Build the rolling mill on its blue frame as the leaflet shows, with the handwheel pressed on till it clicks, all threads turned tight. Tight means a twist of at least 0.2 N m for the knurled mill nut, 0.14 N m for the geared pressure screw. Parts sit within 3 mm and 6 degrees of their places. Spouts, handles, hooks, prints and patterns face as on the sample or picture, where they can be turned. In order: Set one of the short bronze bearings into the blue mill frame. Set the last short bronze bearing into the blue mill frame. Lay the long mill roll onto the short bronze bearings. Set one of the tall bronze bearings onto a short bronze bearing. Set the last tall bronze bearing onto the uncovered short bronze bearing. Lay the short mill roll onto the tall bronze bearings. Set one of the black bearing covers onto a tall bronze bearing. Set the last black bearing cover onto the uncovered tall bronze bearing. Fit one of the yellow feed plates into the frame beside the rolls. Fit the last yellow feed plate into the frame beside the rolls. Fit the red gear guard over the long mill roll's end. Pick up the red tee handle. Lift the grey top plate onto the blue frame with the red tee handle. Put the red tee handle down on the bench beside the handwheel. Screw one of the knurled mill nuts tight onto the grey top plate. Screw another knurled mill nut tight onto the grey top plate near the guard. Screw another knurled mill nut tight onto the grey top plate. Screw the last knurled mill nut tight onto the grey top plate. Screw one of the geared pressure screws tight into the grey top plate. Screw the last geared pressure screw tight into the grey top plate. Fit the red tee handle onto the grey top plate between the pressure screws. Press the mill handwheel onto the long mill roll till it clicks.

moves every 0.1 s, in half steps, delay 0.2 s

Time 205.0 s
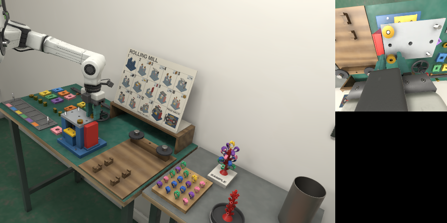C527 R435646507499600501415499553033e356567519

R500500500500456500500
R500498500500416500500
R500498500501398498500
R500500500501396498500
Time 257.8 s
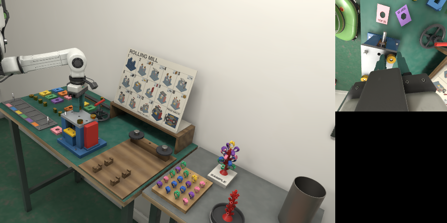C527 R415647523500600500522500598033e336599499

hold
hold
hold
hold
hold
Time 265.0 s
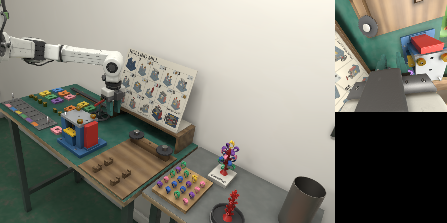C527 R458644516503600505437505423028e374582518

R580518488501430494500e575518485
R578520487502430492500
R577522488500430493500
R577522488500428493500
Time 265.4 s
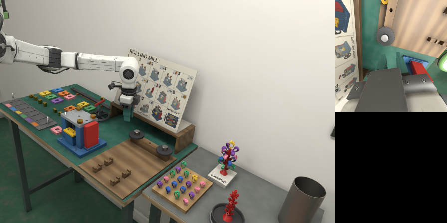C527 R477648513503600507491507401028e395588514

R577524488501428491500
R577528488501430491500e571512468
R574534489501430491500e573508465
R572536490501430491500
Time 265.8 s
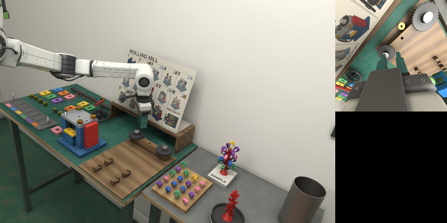C527 R492653511504600508537506407028e407591509

R562542491499432490500
R548550494499440490500
R529548499500460493500
R511540502500480496500
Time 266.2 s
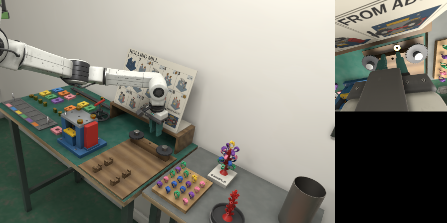C527 R508663509505599510582502442028e424595499

R502522504501492498500
hold
R500500500
hold
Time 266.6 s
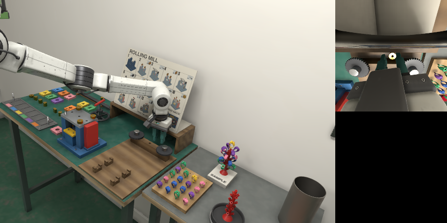C527 R511670509506599511589500455028e426597496

hold
hold
R499512497500502500500
R500526496500504500500
R499532497
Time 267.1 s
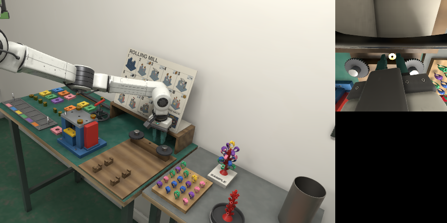C527 R511670509506599511589500455028e426597496

R502530501
R501528503
R501526503
R501516503
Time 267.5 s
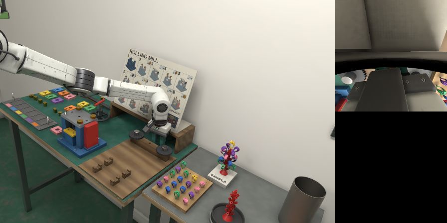C527 R511678509506599511588500453028e427599493

hold
hold
R498498499500500500472
hold
hold
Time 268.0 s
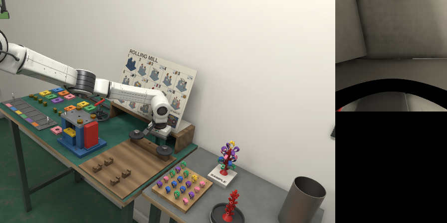C527 R511680509506599511588500453028e428600492

hold
hold
hold
hold
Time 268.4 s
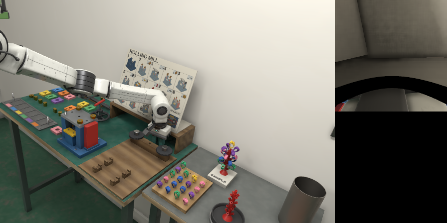C527 R511680509506599511588500453023e428600492

hold
R500482500
R501462498e494482517
R502450501
R497448501
R491442499
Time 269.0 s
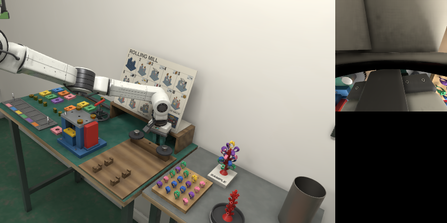C527 R511675509506599511588500453023e427599494

R481434500500502500500
R456428504
R431428502499502502500
R412438503499504502500e415496544
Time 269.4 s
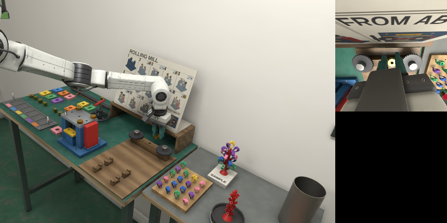C527 R508662509507599511588500452023e423595499

R403448502e408498540
R397458503499504502500e404504531
R396464502e402506523
R394470501499504502500e401506517
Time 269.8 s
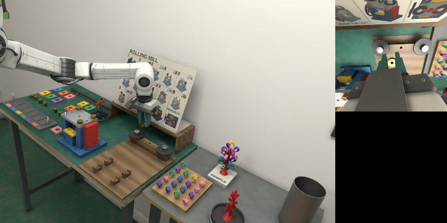C527 R489649510507599512587500450023e405595508

R393474503e398506511
R391476502499504502500e397506503
R391478502e396504498
R390482504499502502500e394498494
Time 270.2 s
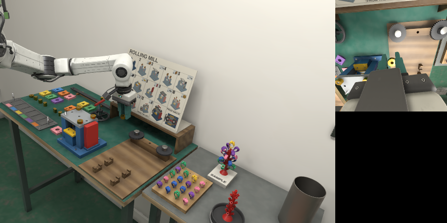C527 R467642510507599511586500448023e384596512

R390484504499504502500e389474498
R390486504e388468493
R390488504499504502500e388480477
R390492504e387490462
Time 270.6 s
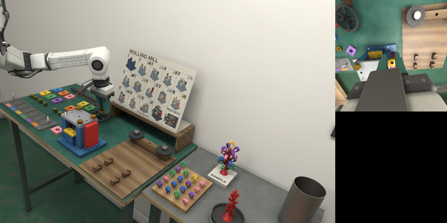C527 R440638511507599511584500446023e355593511

R390494504498502499500e389490451
R393500503497504501500
R400506503499504502500
R426514502
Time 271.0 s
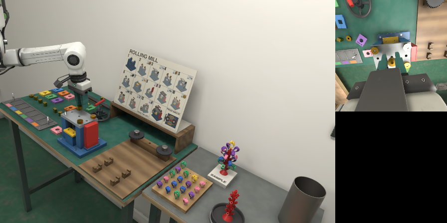C527 R420637512508599510583499444023e336591504

R457520502
R483514501
hold
hold
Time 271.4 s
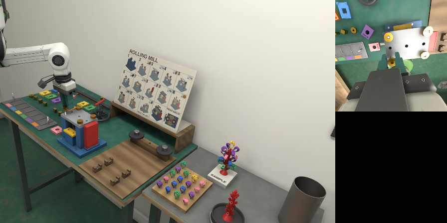C527 R406640512507599510582500443023e321591493

hold
hold
R499508497
R499518497501502498500
R501520498
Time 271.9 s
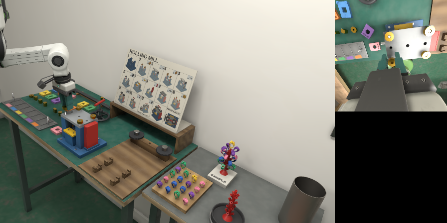C527 R406641512507599510582500443023e321591493

R501516498500500500500
R500510500
hold
hold
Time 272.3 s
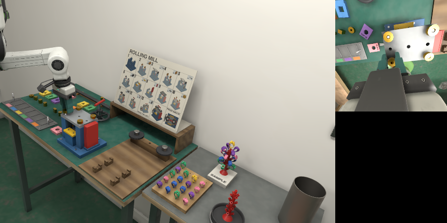C527 R406644512507599510582500442023e320593491

hold
R500504500
R500508500500500500512
hold
hold
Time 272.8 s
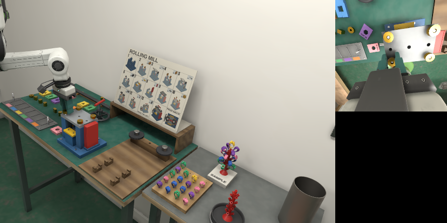C527 R406645512507599510582500442023e320594491

hold
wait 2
R499500497
R497500493495500504500
R493500489488500509500
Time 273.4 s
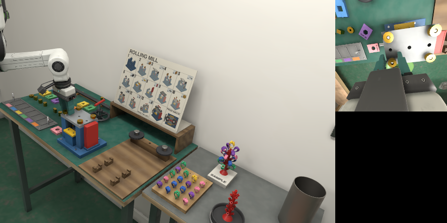C527 R406646512507599510582500443035e320594491

R491500488485500510500
R493500489488494509500
R494500494492456505500e511512502
R499500497496416502500e505514496
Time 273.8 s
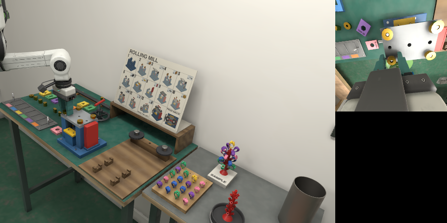C527 R405646510502600502582500443035e323593493

R500500500500398500500e501512494
R500500500500396500500e500500500
R500500500500394500500e500502500
R500498500500394500500e500500500
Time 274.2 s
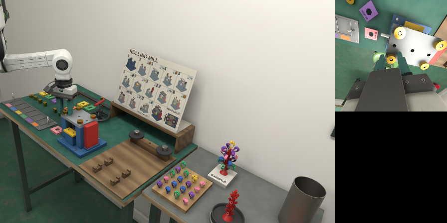C527 R404646509500600500599500489035e324595493

R501498498500394500500e497498501
R501500498500400500500e498502499
R500500500500438500500
R500500500500478500500
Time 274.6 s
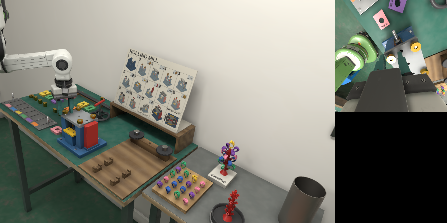C527 R404646509500600500578500563035e324595493

hold
R500500500500500500464
hold
hold
hold
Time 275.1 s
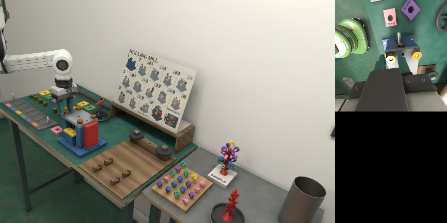C527 R404646509500600500558500582035e324596492

hold
hold
R500498500501508498500
R500498500501546498500
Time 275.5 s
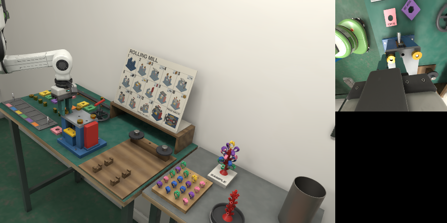C527 R404646509500600500558501582023e324596492

R500498500500588500500e493454524
R500498500500608500500
R500498500500612500500
R500498500500614500500e497448524
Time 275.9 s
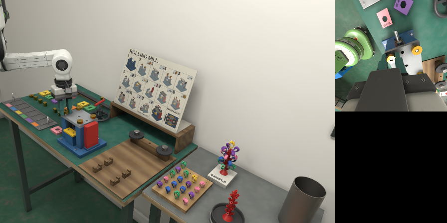C527 R404646509500600500587500550023e323589496

R500498500500614500500
R502498501500614500500
R502498501500612500500e502452520
R502498501500612500500
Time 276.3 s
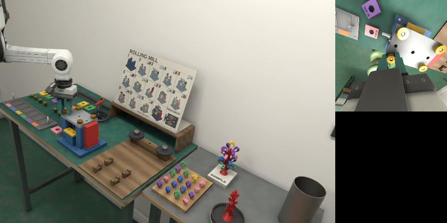C527 R404646509500600500598500479023e322581499

R502498501500614500500
R502498501500614500500
R502498501500612500500e507458516
R502498501500612500500e505480508
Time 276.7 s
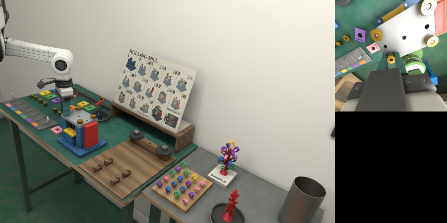C527 R404646509500600500540500409023e324570504

R502498501500614500500e501492503
R502498501500614500500e501492503
R502498501500614500500e498504499
R502498501500614500500
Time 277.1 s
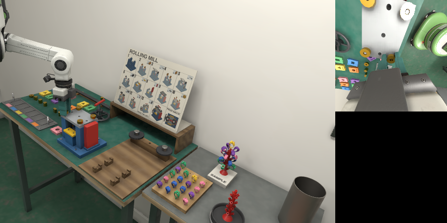C527 R404646509500600500469500405023e324567505

R500498500500612500500e499506497
R500498500500612500500
R500498500500606500510e500498500
R500498500500568500500
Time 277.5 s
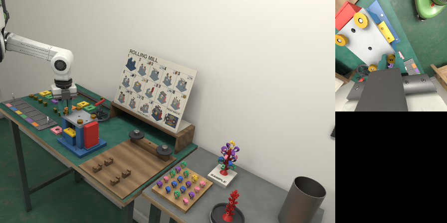C527 R404646509500600500409500459023e324567505

hold
R500498500500504500500
hold
R500500500
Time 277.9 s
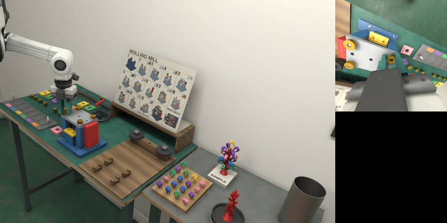C527 R404646509500600500400500509026e324566505

R500500500500492500500
R501500498500456500500
R500500500500418500500
R500500500500398500500
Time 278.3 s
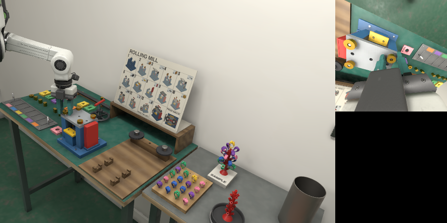C527 R404646509500600500400500507033e324566505

R500500500500394500500
R501500498500394500500
R500500500500394500500
R498500499500394500500
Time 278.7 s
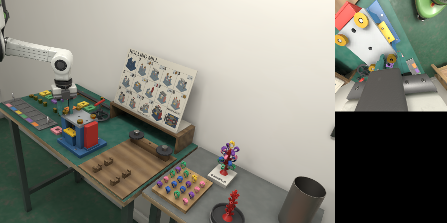C527 R404646509500600500418500442033e323574502

R500498500500394500500
R501498498500394500500
R500500500500394500500
R498500499500394500500e505544480
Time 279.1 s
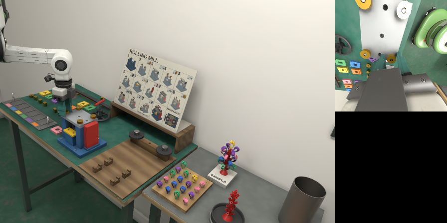C527 R404646509500600500493500400033e322586497

R500500500500394500500
R501500498500394500500e508538484
R501500498500394500500e504516493
R500498500500394500500e500498500
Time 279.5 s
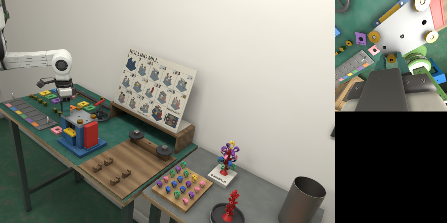C527 R404646509500600500566500424033e323595493

R500500500500394500500e501502498
R500500500498394499500e500500500
R500500500500394500500e500502500
R498498499500394500500e500500500
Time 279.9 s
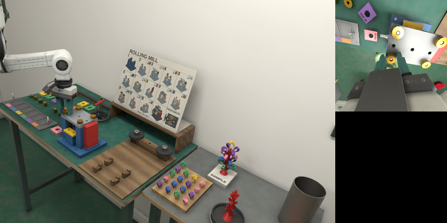C527 R404646509500600500599500483033e324596492

R501500498500396500500e499498502
R500500500500394500500e501504498
R500500500500394500500e500498500
R500498500500394500500e500508496
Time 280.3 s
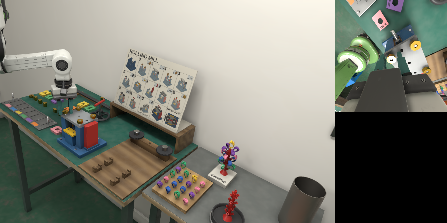C527 R404646509500600500576500565033e324596492

R500498500500402500500
R500500500501438498500
R500500500501476498500
R500500500500496500500
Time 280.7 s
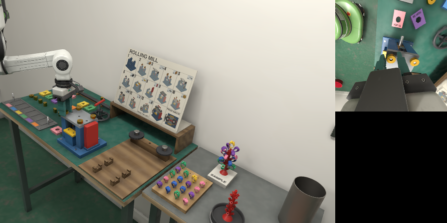C527 R404646509500600500519500598033e324599491

R501500498500500500466
hold
hold
hold
